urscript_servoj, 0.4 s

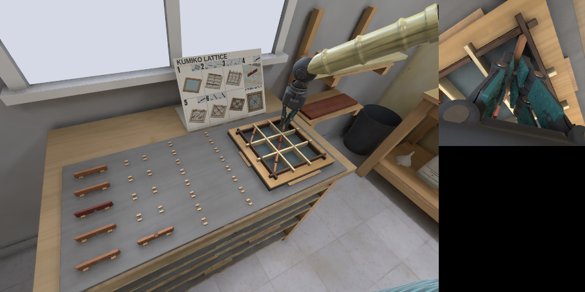R joints 145 50 4 105 -61 -50 71, 662 -532 78, 0 0 -100, -79 -61 0, 7. Torso joints 650. Base. Camera 268 131 621, 54 -43 -72, -55 -83 8
servoj([2.5385, 0.8717, 0.0662, 1.8306, -1.0596, -0.8731, 1.2354])
rq_move(238)
set_torso([0.650])
set_base([0.000, 0.000, 0.0000])

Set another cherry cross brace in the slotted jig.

servoj([2.5221, 0.8696, 0.0667, 1.8284, -1.0616, -0.8586, 1.2367])
rq_move(254)
set_base([0.000, 0.000, 0.0002])
